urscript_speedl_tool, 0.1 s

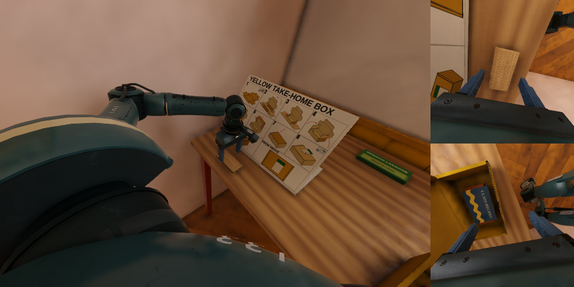R 404 322 -76, 0 100 0, -92 0 -38, 110. L 58 456 429, -1 100 0, -81 0 -58, 75. Base. Head 45 43. Camera 505, 0 68 73, 100 0 0

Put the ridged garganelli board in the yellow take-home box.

speedl(in_tool([0.000, 0.000, 0.000, 0.00, 0.00, 0.00]), a=5) # right
rq_move(0) # right
speedl(in_tool([-0.001, -0.004, 0.097, 0.00, 0.00, 0.00]), a=5) # left
rq_move(82) # left
set_base([0.000, 0.000, 0.00])
set_head([0.00, 0.00])
